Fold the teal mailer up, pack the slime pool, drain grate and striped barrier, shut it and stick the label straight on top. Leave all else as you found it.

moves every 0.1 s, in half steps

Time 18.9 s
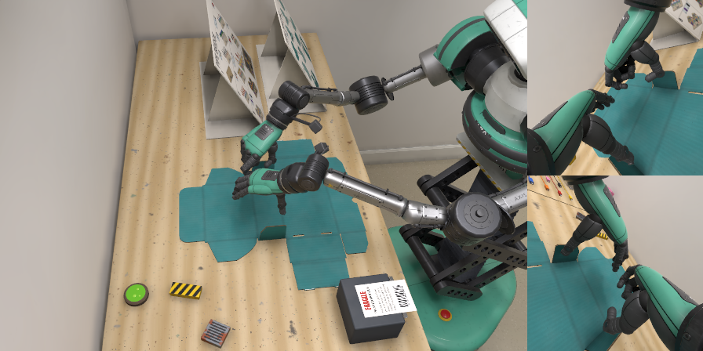C546 R500725468490599491426486435025t516519607i516574608m506544575r490540566l479539560e582715536 L503725444488599507586514452096t515512623i521394624m504394626r488394621l473398603e608689400

Lm500499500r500499500
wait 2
R508500496 L504494496500502500500t500497501i500502501m500501500r500501500l499500500
R541502478500506500500 L513470479498512498500t500490501i500510501m500506499r500507500l500506503
R577504457500510500500 L527444458494524496500t500485501i500514501m500512500r500512500l500510505
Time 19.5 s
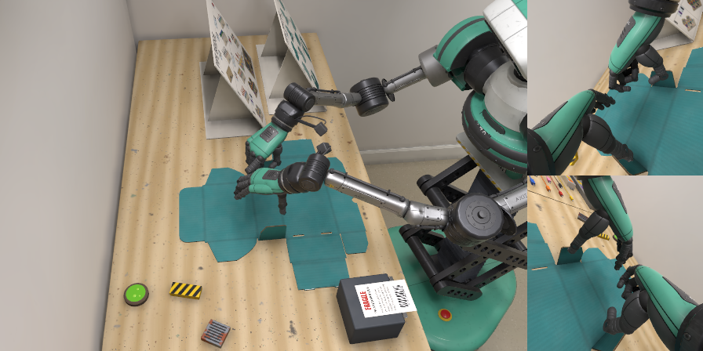C546 R505726465490599491424486437025t516519607i516574608m506544575r490540566l479539560e583717537 L505721442489599506584512447091t515505624i521402626m504398625r488398622l473403606e609688399

R598504444500512502500 L536442442494530494500t500487500i500512500m500512500r500512500l500511504
R602502444500512500500 L540458436494532492500t500489500i500510500m500513501r500512500l500505502
R599504446500512500500 L540478434494532492500t500495500i500504500m500511500r500511500l500504501
R599504446500512500500 L538488434493532492500t500495500i500504500m500505500r500505500l500503500
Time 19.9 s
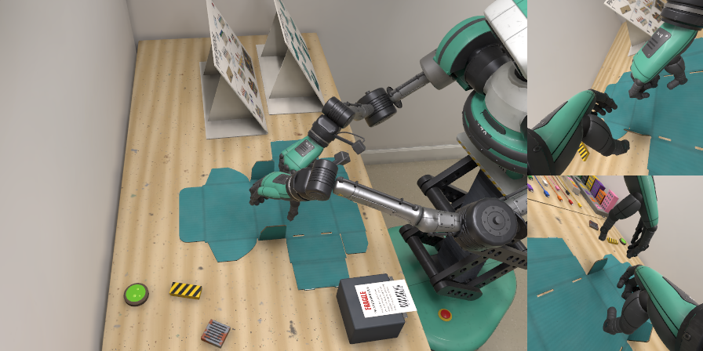C546 R526727453488599492419486443025t516519607i516574608m506544575r490540566l479539560e590724534 L514714428495600503570506429065t515493624i521413626m504413626r488413621l473412609e611684393

R600504444500512500500 L538498438494530492500t500499500i500499500m500500499r500504500
R600504444500512498500e507506478 L533498446494524494500t500491500i500504500m500501500e509486483
R597504446500512498500e491490485 L524500461496518496500t500499500i500502500m500503500
R595504450500512500500e481478489 L515498477498510496500t500494500i500503500m500503500
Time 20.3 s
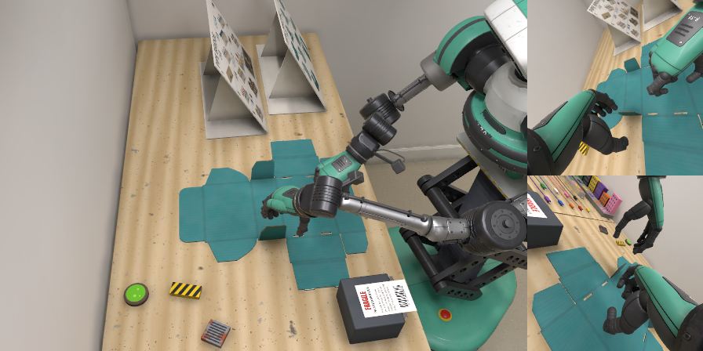C546 R547728442488599493414486451025t516519607i516574608m506544575r490540566l479539560e592726530 L520713418499600501557501418058t515488624i520416626m504415625r488415621l473413609e613682390

R587506453500510500500e477474483 L509500491498506498500t500503500i501500500
R573504460500508498500e477472479
R552502471500506498500e487484479
R533500482
